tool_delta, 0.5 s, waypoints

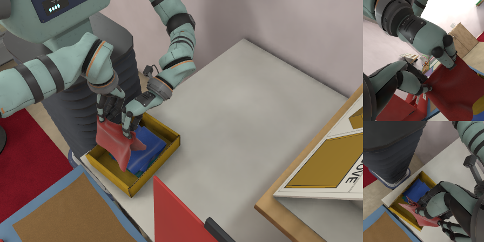R -197 585 433, -36 85 -39, 58 53 62, 0, tips 11 27 104, 18 39 105, 4 40 106. L -136 584 385, -34 85 -41, 53 53 66, 0, tips 14 -29 105, 18 -42 105, 4 -41 106. Base. Camera 780, -1 81 58, 100 1 0

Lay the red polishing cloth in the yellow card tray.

R498485538508500500499t503516495i499493497m500494497 L500485539508499500500t500483494i499511495m500505497 B500500500
